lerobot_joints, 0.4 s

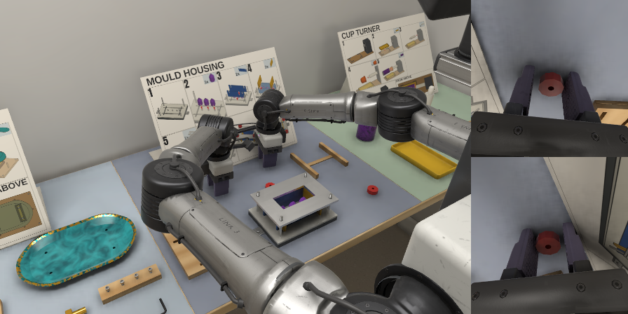R joints 85 8 -99 46 -87 79 -36, 685 -86 14, 0 0 -100, 96 -28 0, 34. L joints 88 15 -103 61 -86 77 -51, 652 95 14, 0 1 -100, -99 12 0, 38. Torso joints 224. Base. Camera -74 454 693, 70 -40 -59, -50 -86 -1
{"right_j1.pos": 85.2, "right_j2.pos": 8.5, "right_j3.pos": -99.2, "right_j4.pos": 46.4, "right_j5.pos": -86.6, "right_j6.pos": 79.4, "right_j7.pos": -35.7, "right_grip.pos": 36, "left_j1.pos": 87.6, "left_j2.pos": 14.8, "left_j3.pos": -103.1, "left_j4.pos": 61.3, "left_j5.pos": -85.7, "left_j6.pos": 77.3, "left_j7.pos": -50.5, "left_grip.pos": 40, "t1.pos": 224.5, "forward.pos": 0.0, "left.pos": 0.0, "turn_left.pos": 0.0}

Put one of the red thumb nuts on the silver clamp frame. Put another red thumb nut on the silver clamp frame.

{"right_j1.pos": 85.2, "right_j2.pos": 8.5, "right_j3.pos": -99.2, "right_j4.pos": 46.4, "right_j5.pos": -86.6, "right_j6.pos": 79.4, "right_j7.pos": -35.7, "right_grip.pos": 0, "left_j1.pos": 87.6, "left_j2.pos": 14.9, "left_j3.pos": -103.1, "left_j4.pos": 61.3, "left_j5.pos": -85.7, "left_j6.pos": 77.3, "left_j7.pos": -50.5, "left_grip.pos": 2, "t1.pos": 224.4, "forward.pos": 0.0, "left.pos": 0.0, "turn_left.pos": 0.0}
